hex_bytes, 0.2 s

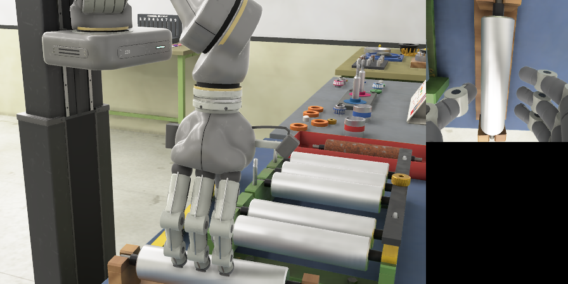R 1 319 608, -3 100 -7, -29 -8 -95, 56, tips 0 -41 176, 30 39 178, 0 39 178, -30 39 178. Base. Camera 1248, 0 29 96, 100 -1 0

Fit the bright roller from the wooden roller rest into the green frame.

8007E990C800800800A13800800800800800800800800800800800800800800800
